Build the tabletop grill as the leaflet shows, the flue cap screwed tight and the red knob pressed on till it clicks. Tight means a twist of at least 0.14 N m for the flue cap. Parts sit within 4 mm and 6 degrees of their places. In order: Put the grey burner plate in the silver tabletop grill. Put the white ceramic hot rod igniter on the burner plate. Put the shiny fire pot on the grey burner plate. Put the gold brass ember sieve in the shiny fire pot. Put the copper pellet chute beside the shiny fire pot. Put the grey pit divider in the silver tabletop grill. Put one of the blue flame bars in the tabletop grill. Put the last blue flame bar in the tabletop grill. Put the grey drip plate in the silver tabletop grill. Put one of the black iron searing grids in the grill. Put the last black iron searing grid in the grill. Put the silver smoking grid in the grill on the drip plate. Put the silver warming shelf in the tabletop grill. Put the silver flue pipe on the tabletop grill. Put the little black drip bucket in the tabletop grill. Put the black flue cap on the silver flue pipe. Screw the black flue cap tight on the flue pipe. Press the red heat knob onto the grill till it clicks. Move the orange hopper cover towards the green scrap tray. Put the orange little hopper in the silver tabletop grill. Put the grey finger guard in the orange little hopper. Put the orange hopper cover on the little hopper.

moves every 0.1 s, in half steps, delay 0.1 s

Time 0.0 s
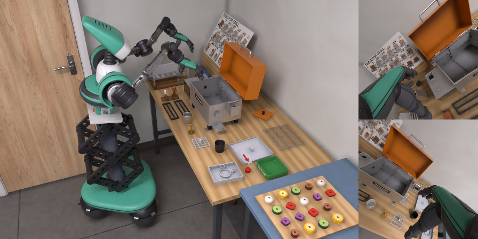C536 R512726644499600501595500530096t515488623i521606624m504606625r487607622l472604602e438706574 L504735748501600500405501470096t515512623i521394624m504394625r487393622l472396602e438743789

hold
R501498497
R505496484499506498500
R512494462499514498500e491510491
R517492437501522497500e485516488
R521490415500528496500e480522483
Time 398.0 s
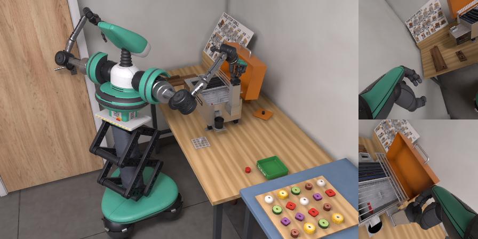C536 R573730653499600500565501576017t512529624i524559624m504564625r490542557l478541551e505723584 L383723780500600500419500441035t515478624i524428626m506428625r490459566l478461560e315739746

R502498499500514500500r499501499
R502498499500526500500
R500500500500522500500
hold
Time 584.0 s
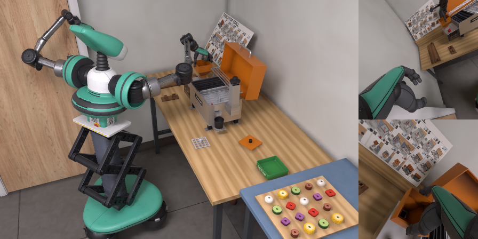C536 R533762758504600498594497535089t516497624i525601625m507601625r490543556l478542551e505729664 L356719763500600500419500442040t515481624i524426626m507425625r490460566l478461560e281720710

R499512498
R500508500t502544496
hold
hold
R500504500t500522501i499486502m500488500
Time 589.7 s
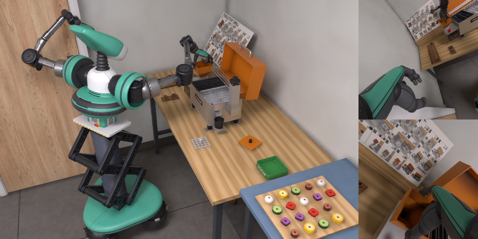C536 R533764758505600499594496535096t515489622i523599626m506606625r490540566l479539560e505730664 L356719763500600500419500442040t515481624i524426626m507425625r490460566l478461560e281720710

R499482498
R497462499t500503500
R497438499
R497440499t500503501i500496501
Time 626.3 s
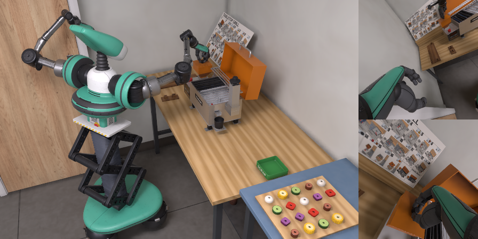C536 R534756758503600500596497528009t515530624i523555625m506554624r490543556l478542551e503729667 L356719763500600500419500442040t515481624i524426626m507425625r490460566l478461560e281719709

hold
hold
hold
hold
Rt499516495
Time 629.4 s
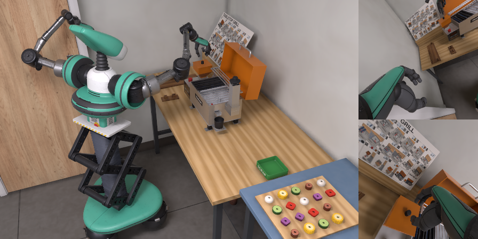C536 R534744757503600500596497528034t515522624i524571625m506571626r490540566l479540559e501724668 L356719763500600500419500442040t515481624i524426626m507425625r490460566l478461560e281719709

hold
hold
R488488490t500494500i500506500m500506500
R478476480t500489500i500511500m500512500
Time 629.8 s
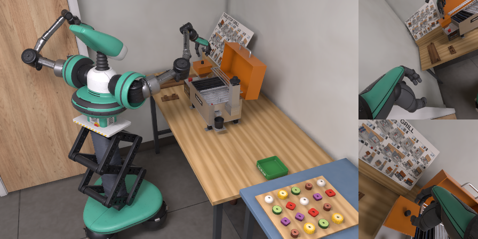C536 R533744757504600500596497528036t515522624i524572625m506572626r490540566l479540559e502724668 L356719763500600500419500442040t515481624i524426626m507425625r490460566l478461560e281719709

R465462464t500484500i500516500m500516500e517486468
R458458450t500482500i500517500m500517500
R457460435498496501500i500513500m500512500
R459468427498492501500
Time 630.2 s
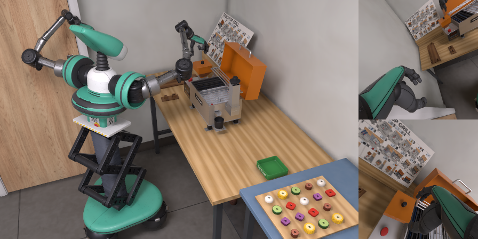C536 R525736747504600500596496529075t515502624i524592626m506592626r490540566l479540559e506722660 L356719763500600500419500442040t515481624i524426626m507425625r490460566l478461560e281720710

R464480415498488501500e532502424
R468490404499484503500e533498408
R468494397499482503500e528496399
R470500396498482501500e522508400
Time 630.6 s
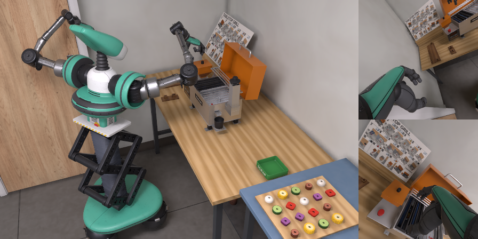C536 R518733728504600501592496538080t515500624i524595626m506594626r490540566l479540559e513722642 L356719763500600500419500442040t515481624i524426626m507425625r490460566l478461560e281720709

R470498396498482501500e514512402
R472500395497484504500e507512401
R472498395497484504500e499508399
R470498396496482502500
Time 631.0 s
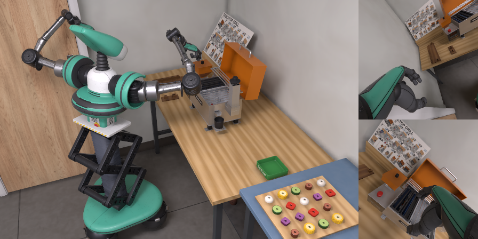C536 R513733706503600501587496549080t515500624i524595626m506594626r490540566l479540559e515724621 L356719763500600500419500442040t515481624i524426626m507425625r490460566l478461560e281720710

R470498396498482501500
R470500396498482501500
R470498396499482503500
R472498399499484503500
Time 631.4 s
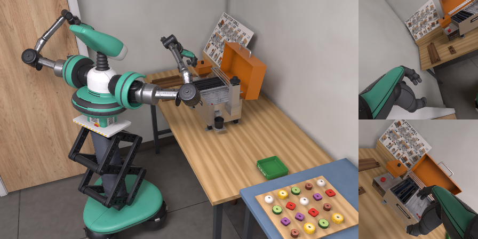C536 R507733688504600501581496558080t515500624i524595626m506594626r490540566l479540559e511726604 L356719763500600500419500442040t515481624i524426626m507425625r490460566l478461560e281720710

R477498417498486501500
R483498441498490501500
R490498469
R497500490499498503500
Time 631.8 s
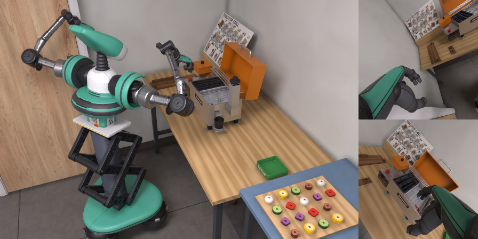C536 R503732672503600501576497565080t515500624i524595626m506594626r490540566l479540559e501728583 L356719763500600500419500442040t515481624i524426626m507425625r490460566l478461560e281720710

hold
hold
hold
hold
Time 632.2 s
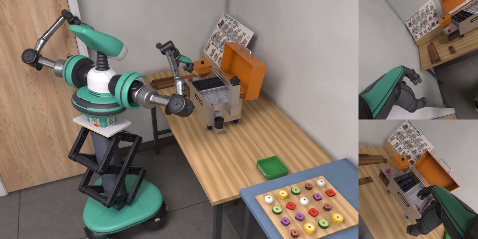C536 R503733672502600501576497565080t515500624i524595626m506594626r490540566l479540559e501728583 L356719763500600500419500442040t515481624i524426626m507425625r490460566l478461560e281720710

hold
hold
hold
hold
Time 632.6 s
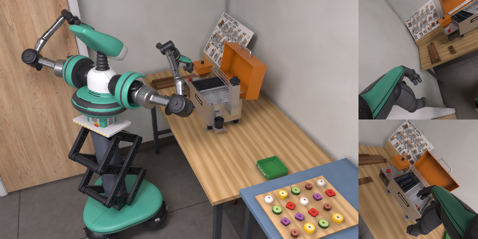C536 R503733672502600501576498565080t515500624i524595626m506594626r490540566l479540559e501728583 L356719763500600500419500442040t515481624i524426626m507425625r490460566l478461560e281720710

hold
hold
hold
hold
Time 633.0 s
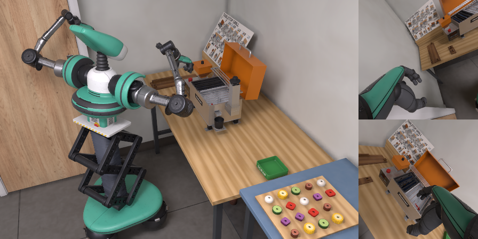C536 R503733672502600501576498565080t515500624i524595626m506594626r490540566l479540559e501728583 L356719763500600500419500442040t515481624i524426626m507425625r490460566l478461560e281720710

done
